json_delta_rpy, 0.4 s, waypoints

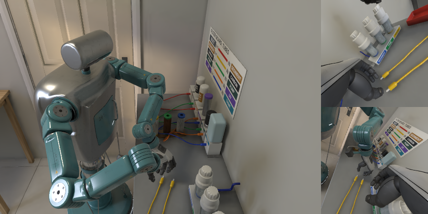R 484 -278 223, 0 0 -100, 29 96 0, 27, tips 15 26 125, 21 68 126, 4 68 126. L 478 -126 81, 0 3 -100, -100 2 0, 27, tips 15 -26 124, 21 -68 126, 4 -68 125. Base. Camera 625 -810 928, -20 79 -58, 96 27 3

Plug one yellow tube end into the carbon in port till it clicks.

{"right": {"position": {"x": 0.8, "y": -0.3, "z": -0.2}, "thumb": {"thumb_x": 0.1, "thumb_y": -0.3, "thumb_z": 0.3}, "index": {"index_x": 0.0, "index_y": 0.2, "index_z": 0.0}, "middle": {"middle_x": 0.0, "middle_y": -0.4, "middle_z": -0.3}}, "left": {"position": {"x": -1.6, "y": -20.2, "z": -58.2}, "rotation": {"roll": 0.0, "pitch": 0.2, "yaw": -1.7}, "thumb": {"thumb_x": 0.2, "thumb_y": 0.1, "thumb_z": 0.0}, "index": {"index_x": 0.0, "index_y": -0.3, "index_z": -0.2}, "middle": {"middle_x": 0.0, "middle_y": -0.5, "middle_z": 0.1}}, "base": {"forward": 0.1, "left": 0.1, "turn_left": 0.0}}
